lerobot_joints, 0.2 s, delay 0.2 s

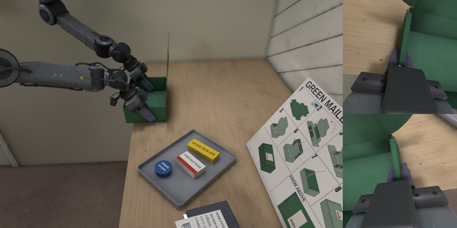R joints 6 14 -47 74 17 -45 38, 475 -111 849, 55 -1 -83, -4 -100 -1, 13. L joints -3 7 -31 77 15 -41 18, 464 129 846, 55 -2 -84, -4 -100 0, 14. Torso joints 661. Base. Camera 541 -924 1455, 1 80 -59, 100 -4 -3
{"right_j1.pos": 6.2, "right_j2.pos": 13.8, "right_j3.pos": -47.4, "right_j4.pos": 74.3, "right_j5.pos": 16.5, "right_j6.pos": -45.4, "right_j7.pos": 38.1, "right_grip.pos": 14, "left_j1.pos": -2.6, "left_j2.pos": 7.4, "left_j3.pos": -30.8, "left_j4.pos": 76.8, "left_j5.pos": 14.9, "left_j6.pos": -40.6, "left_j7.pos": 17.6, "left_grip.pos": 15, "t1.pos": 661.4, "forward.pos": 0.0, "left.pos": 0.0, "turn_left.pos": 0.0}

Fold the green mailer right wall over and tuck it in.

{"right_j1.pos": 6.7, "right_j2.pos": 12.6, "right_j3.pos": -48.5, "right_j4.pos": 70.0, "right_j5.pos": 18.2, "right_j6.pos": -41.7, "right_j7.pos": 38.3, "right_grip.pos": 10, "left_j1.pos": -2.5, "left_j2.pos": 7.2, "left_j3.pos": -31.5, "left_j4.pos": 73.6, "left_j5.pos": 15.7, "left_j6.pos": -35.9, "left_j7.pos": 18.0, "left_grip.pos": 11, "t1.pos": 659.5, "forward.pos": 0.0, "left.pos": 0.0, "turn_left.pos": 0.0}
